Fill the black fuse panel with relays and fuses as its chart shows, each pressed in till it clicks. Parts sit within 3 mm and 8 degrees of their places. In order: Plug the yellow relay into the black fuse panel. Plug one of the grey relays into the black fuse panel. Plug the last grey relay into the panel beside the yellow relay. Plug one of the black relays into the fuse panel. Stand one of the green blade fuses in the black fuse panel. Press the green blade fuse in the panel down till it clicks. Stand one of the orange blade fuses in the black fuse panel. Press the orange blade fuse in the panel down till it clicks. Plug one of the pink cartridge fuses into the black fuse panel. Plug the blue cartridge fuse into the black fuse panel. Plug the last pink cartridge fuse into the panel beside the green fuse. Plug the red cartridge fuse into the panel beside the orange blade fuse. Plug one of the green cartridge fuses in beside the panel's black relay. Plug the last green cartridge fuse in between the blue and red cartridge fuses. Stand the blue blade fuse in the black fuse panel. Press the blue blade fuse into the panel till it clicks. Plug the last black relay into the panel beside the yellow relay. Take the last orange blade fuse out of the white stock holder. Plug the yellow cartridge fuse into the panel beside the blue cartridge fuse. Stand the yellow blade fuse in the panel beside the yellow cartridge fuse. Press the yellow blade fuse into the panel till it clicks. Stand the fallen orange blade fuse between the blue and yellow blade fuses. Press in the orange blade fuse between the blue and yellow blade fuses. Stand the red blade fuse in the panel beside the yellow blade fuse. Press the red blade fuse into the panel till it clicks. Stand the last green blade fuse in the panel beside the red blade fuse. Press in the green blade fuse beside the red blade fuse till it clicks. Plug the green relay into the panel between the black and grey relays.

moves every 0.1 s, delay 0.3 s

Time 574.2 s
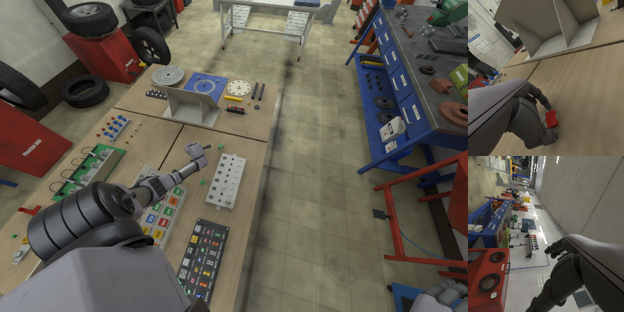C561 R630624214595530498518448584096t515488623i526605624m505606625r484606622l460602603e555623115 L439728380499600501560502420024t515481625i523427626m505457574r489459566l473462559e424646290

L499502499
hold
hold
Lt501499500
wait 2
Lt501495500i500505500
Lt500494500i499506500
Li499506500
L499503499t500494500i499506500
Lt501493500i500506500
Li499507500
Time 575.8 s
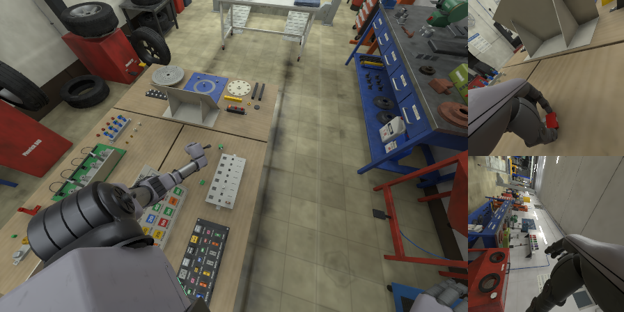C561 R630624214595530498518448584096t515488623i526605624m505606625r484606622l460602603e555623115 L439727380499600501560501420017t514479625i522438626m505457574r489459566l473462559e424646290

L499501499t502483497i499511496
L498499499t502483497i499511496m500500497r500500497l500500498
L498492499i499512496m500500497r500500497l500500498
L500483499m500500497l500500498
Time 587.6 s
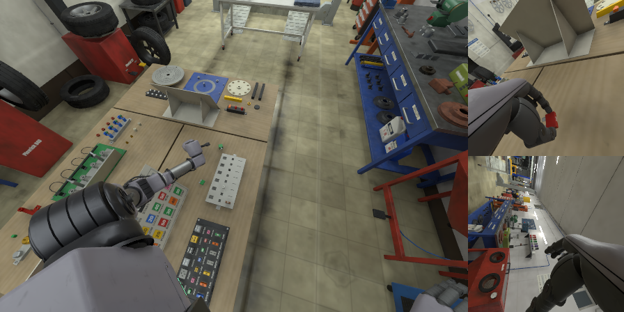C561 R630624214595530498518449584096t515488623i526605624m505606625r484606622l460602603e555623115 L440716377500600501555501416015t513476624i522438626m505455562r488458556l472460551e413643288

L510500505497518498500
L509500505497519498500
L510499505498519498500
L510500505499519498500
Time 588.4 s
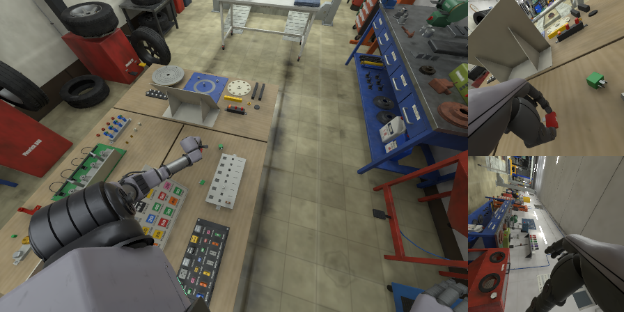C561 R630624214595530498518448584096t515488623i526605624m505606625r484606622l460602603e555623115 L448717381502600494508494400015t513476624i522438626m505455562r488457555l472459551e410640291

L511500503500518498500
L510501502500519498500
L510500503501519498500
L511500503502519498500
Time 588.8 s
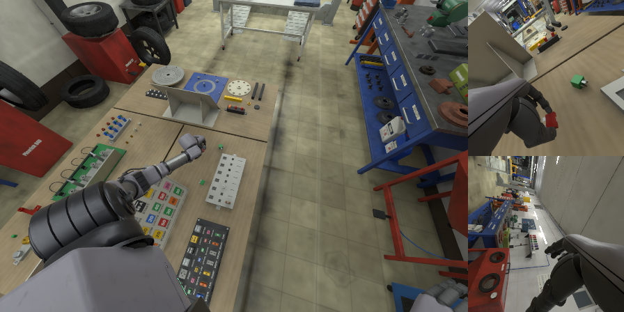C561 R630624214595530498518448584096t515488623i526605624m505606625r484606622l460602603e555623115 L452717383502600493481493402015t513476624i522438626m505455562r488457555l472459551e410639294

L511501502502519499500
L511502501502519499500
L510502501501518499500
L510503501502518498500
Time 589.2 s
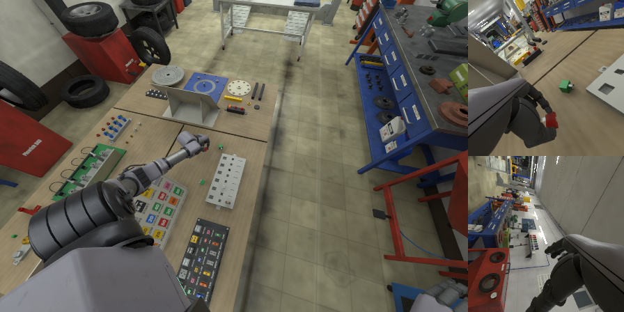C561 R630624214595530498518448584096t515488623i526605624m505606625r484606622l460602603e555623115 L456717384503600494455496411015t513476624i522438626m505455562r488457555l472459551e411637297

L510505501502518498500
L509509500503517498500
L508513500502515498500
L505516500502509499500
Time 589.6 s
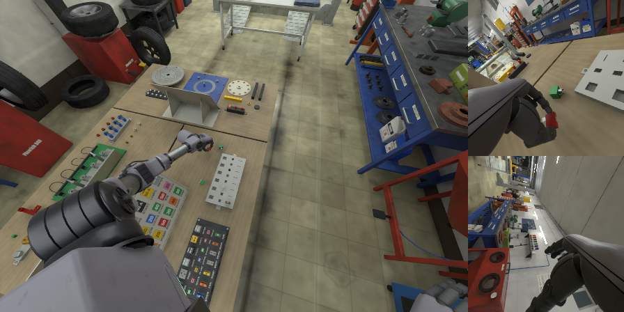C561 R630624214595530498518448584096t515488623i526605624m505606625r484606622l460602603e555623115 L461718384503600496433499426015t513476624i522438626m505455562r488457555l472459551e414636301

L502516501
L500514499500501500500
L500511500
L500506501
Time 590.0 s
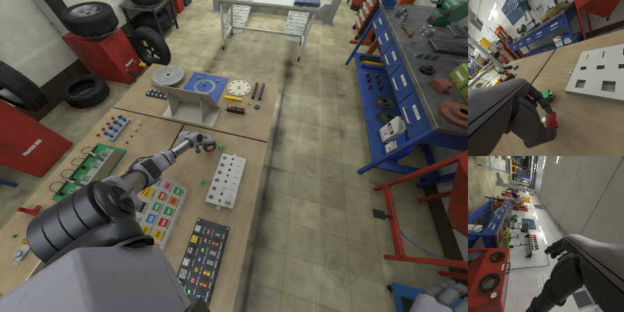C561 R630624214595530498518448584096t515488623i526605624m505606625r484606622l460602603e555623115 L464723385505600498420503441015t513476624i522438626m505455562r488457555l472459551e421636305

hold
hold
hold
hold
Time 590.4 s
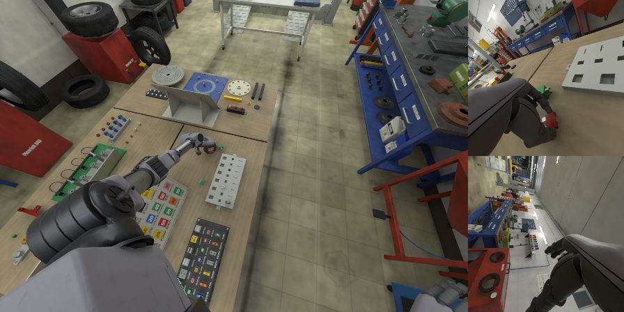C561 R630624214595530498518448584096t515488623i526605624m505606625r484606622l460602603e555623115 L464728385505600498419503441015t513476624i522438626m505455562r488457555l472459551e426636307

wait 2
Lt502492499i499508498
Lt500499500i500501500
Lt500501500i500499500
Lt500501500
Lt500502500i500500499
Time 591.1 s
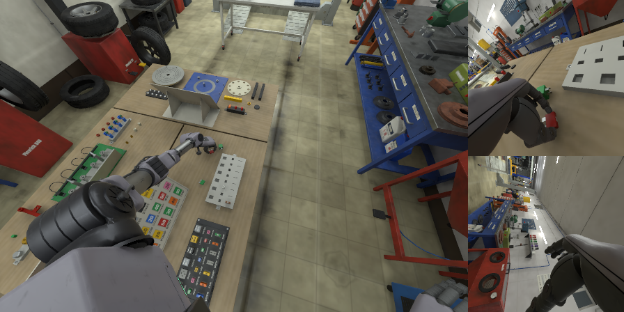C561 R630624214595530498518448584096t515488623i526605624m505606625r484606622l460602603e555623115 L464728385505600498419503441015t514476624i522438626m505455562r488457555l472459551e426636307

Li500500499
Lt500506500i500496500m500500501r500500501
Lt501509500i501489500m500501505r500502505l500502504
Lt501510500i501491500m500501506r500501505l500501504
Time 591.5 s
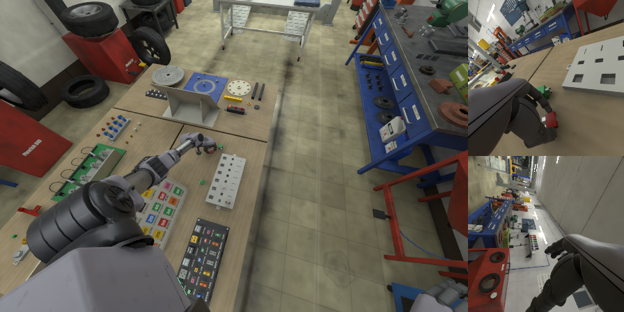C561 R630624214595530498518448584096t515488623i526605624m505606625r484606622l460602603e555623115 L464728385505600498419503441017t514477624i522436626m505455562r488457555l472459551e426636307

Lt501508500i500496500m500500506r500501505l500501504
Lt501505500m500500506r500501505l500501504
Lm500501505r500501505
Lt501501501l500501503
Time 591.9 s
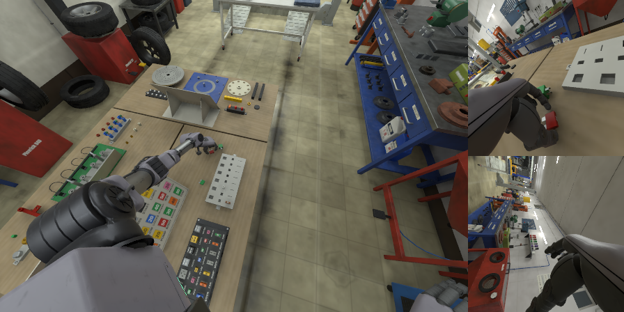C561 R630624214595530498518448584096t515488623i526605624m505606625r484606622l460602603e555623115 L464728385505600498419503441028t514484624i523427626m505456567r488459559l473461554e426636307

hold
Lt501499501m500500501
L500500499t500499500
L500494499t500498500
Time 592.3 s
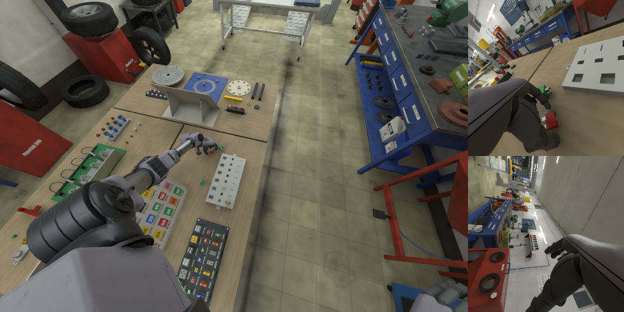C561 R630624214595530498518448584096t515488623i526605624m505606625r484606622l460602603e555623115 L464728385505600498419503441030t515487624i523427626m505457573r489460565l473462559e426636307

L500483500
L499476500503499502500t500497500
L498476498507498505500t500497500
L500483495511498507500t499497500
L501489496514497508500t499497500
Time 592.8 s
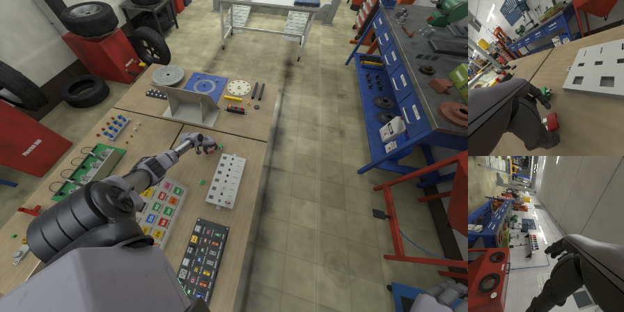C561 R630624214595530498518449584096t515488623i526605624m505606625r484606622l460602603e555623115 L464724384505600498419503441029t516485625i523427626m505457574r489459565l473462559e422636306

L502493496515497509500
L503496495516497509500
L503497495516497508500
L502499494516497508500
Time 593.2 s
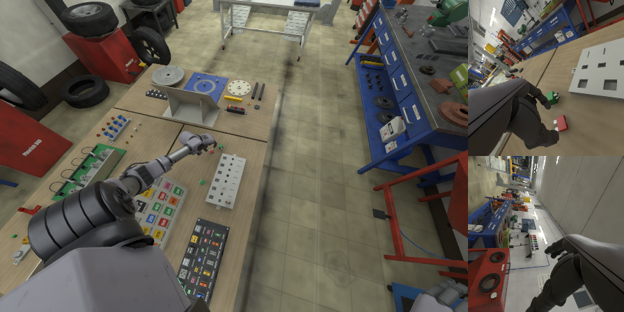C561 R630624214595530498518448584096t515488623i526605624m505606625r484606622l460602603e555623115 L463717384495599512421503439025t515482625i523427626m505457574r489459565l473462559e413638297

L502499495517498509500
L502499494517498510500
L502499494516499509500
L502500495516500509500
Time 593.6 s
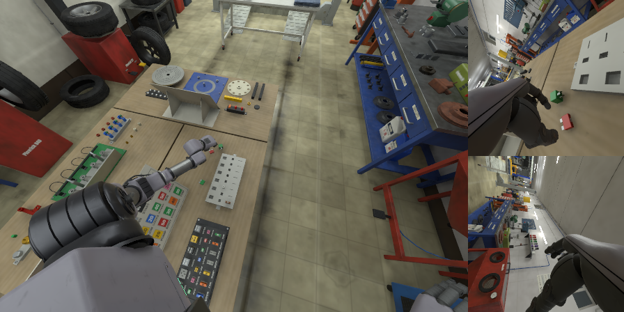C561 R630624214595530498518448584096t515488623i526605624m505606625r484606622l460602603e555623115 L464715383482593533423508437024t515481625i523427626m505457574r489459566l473462559e414643288

L502501496516501509500
L502503496516502509500
L501503498516505508500
L500504499515508507500
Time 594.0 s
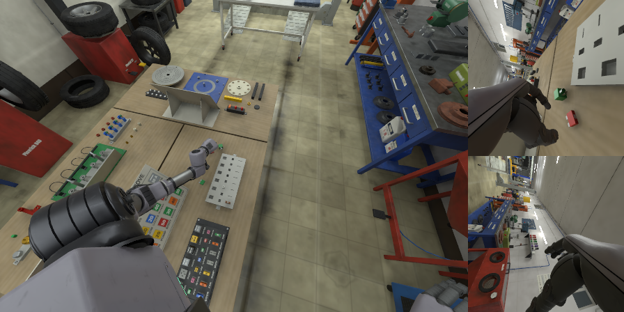C561 R630624214595530498518448584096t515488623i526605624m505606625r484606622l460602603e555623115 L464713381469579553423512437024t515481625i523427626m505457574r489459566l473462559e416647281

L499504501511508505500
L499504502507507503500
L500503502504505502500
L500501501502503501500
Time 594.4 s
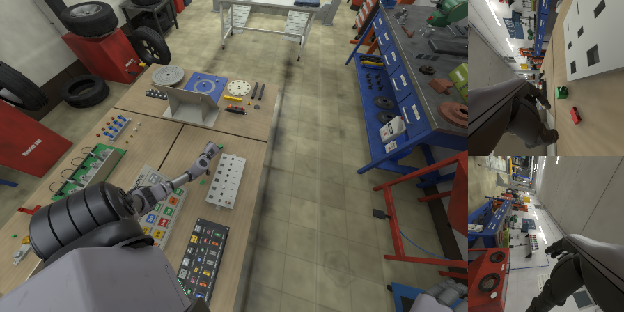C561 R630624214595530498518449584096t515488623i526605624m505606625r484606622l460602603e555623115 L464714381465561571418516446024t515481625i523427626m505457574r489459566l473462559e416647281

hold
L500500500
hold
hold
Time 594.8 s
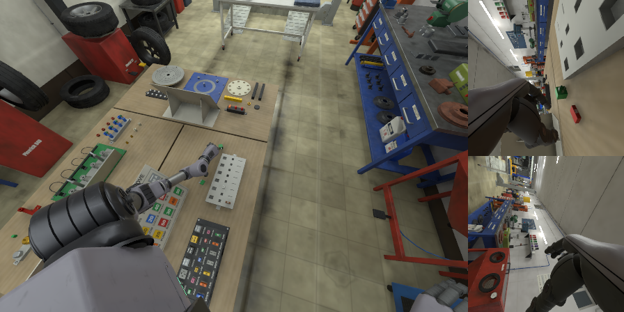C561 R630624214595530498518448584096t515488623i526605624m505606625r484606622l460602603e555623115 L464715382468554578413517453024t515481625i523427626m505457574r489459566l473462559e416646283

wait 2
L502509502499499501500
L503518504499498501500
L503522503499498501500
L500522501
